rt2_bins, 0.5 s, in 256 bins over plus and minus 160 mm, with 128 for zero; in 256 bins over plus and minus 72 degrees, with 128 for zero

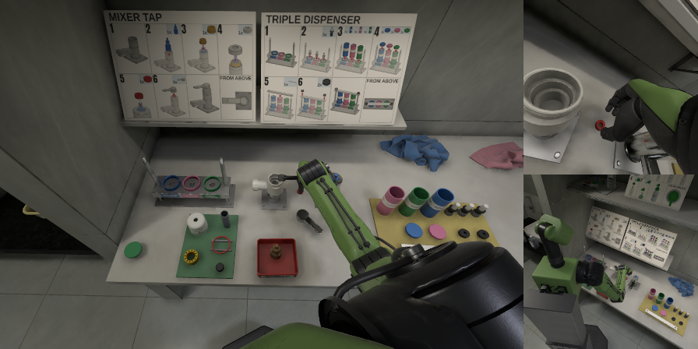R 521 -374 53, 0 0 -100, 81 -58 0, 33, tips 15 23 125, 24 71 126, 6 71 125, -10 41 66. Base. Head -25 53. Camera 117 -32 787, 55 -25 -80, -42 -91 0

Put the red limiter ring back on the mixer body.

0 129 126 117 128 128 129 177 128 130 128 128 128 128 127 128 128 128 127 128 128 128 128 128 128
